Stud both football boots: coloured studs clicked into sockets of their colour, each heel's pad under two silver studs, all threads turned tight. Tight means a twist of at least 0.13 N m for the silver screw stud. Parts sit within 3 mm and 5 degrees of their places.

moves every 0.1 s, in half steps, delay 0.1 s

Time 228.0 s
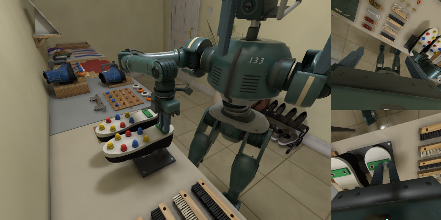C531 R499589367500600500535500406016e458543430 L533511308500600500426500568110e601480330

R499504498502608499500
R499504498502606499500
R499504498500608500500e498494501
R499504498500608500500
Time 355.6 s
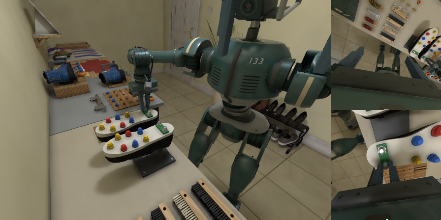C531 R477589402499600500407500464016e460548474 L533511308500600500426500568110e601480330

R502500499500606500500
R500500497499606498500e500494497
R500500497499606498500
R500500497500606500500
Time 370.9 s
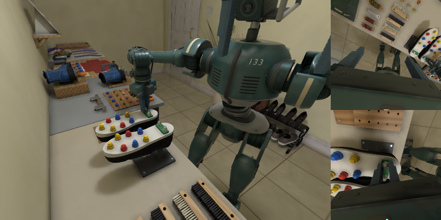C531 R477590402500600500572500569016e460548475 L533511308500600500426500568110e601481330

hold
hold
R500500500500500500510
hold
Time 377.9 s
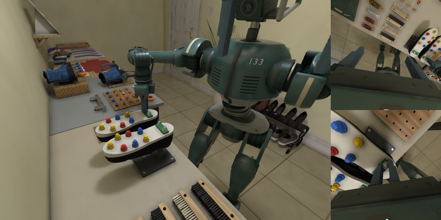C531 R477590402500600500524500597016e460548475 L533511308500600500426500568110e601481330

R499500498500522500500
hold
hold
R500500500500502500514
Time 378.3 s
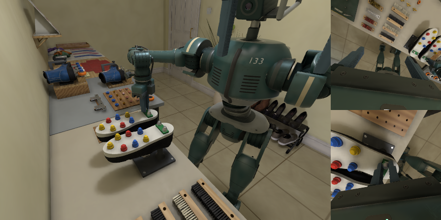C531 R477590402500600500538500593016e460547475 L533511308500600500426500568110e601480330

hold
hold
hold
R500496500
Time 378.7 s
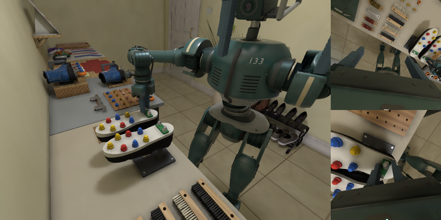C531 R477590402500600500539500592030e460547475 L533511308500600500426500568110e601480330

R500478500
R500458500
R500438500
R500428500
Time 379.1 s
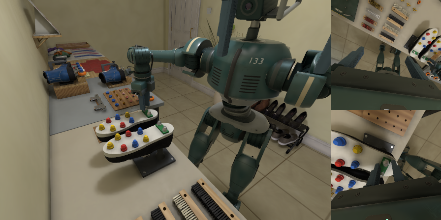C531 R477583402500600500539500592030e460545473 L533511308500600500426500568110e601480330

R500436500
R500450500
R500468500
R500480500
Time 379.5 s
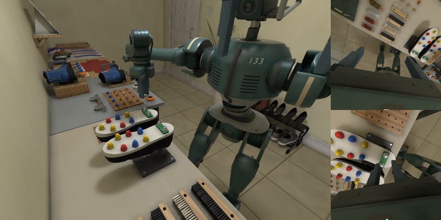C531 R477570402499600500539500592030e459542470 L533511308500600500426500568110e601480330

hold
R500498500
hold
hold
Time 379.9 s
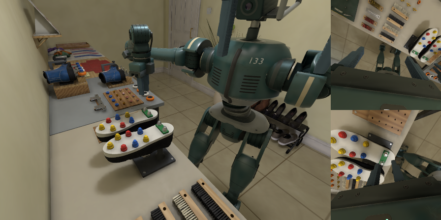C531 R477568402500600500539500592030e459542470 L533511308500600500426500568110e601480330

hold
hold
hold
hold
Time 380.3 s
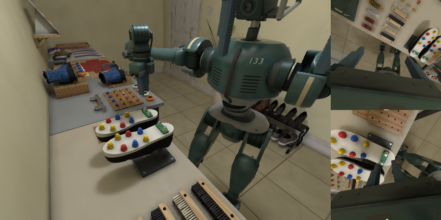C531 R477568402500600500539500592030e459542470 L533511308500600500426500568110e601480330

hold
hold
hold
hold
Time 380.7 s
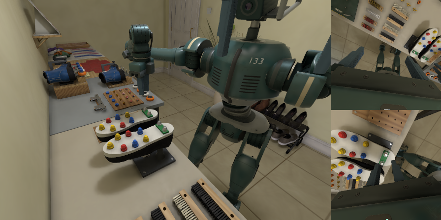C531 R477569402500600500539500592030e459542470 L533511308500600500426500568110e601480330

done
